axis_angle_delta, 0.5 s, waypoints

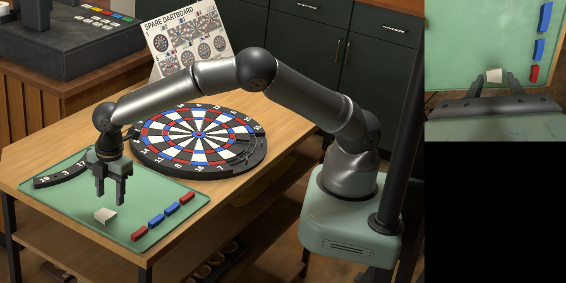R 611 259 67, 0 -1 -100, -96 29 0, 52. Base. Camera 75 1518 1029, 19 -84 -50, -96 -26 7

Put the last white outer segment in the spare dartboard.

position: 0.8 1.6 -2.7; rotation: 0.06 -0.12 -0.99 2.1
base: 0.0 0.0 0.0
